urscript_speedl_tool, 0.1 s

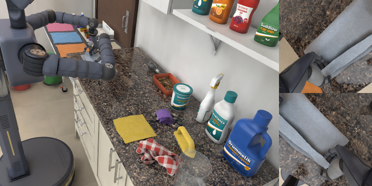R -197 750 1317, -56 77 -32, 66 64 39, 31, tips 15 24 124, 21 69 125, 4 70 125, -12 69 122, -28 71 109. L -298 752 1569, -60 77 -23, -72 -64 -27, 30, tips 15 -24 124, 21 -70 125, 4 -68 126, -13 -70 121, -27 -73 110. Base. Camera 1509, 7 56 82, 99 -12 0

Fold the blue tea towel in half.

speedl(in_tool([0.005, 0.000, 0.008, 0.00, 0.00, 0.00]), a=5) # right
rq_move(191) # right
set_thumb([0.001, 0.016, 0.000]) # right
set_index([0.000, -0.019, 0.000]) # right
set_middle([0.000, -0.024, 0.000]) # right
set_ring([0.000, -0.019, 0.000]) # right
set_little([0.005, -0.020, 0.000]) # right
speedl(in_tool([0.017, 0.012, 0.012, 0.00, 0.05, -0.06]), a=5) # left
rq_move(195) # left
set_thumb([0.001, -0.019, 0.000]) # left
set_index([0.000, 0.015, 0.000]) # left
set_middle([0.000, 0.025, 0.000]) # left
set_ring([0.000, 0.021, 0.000]) # left
set_little([-0.001, 0.029, 0.000]) # left
set_base([0.000, 0.000, 0.00])
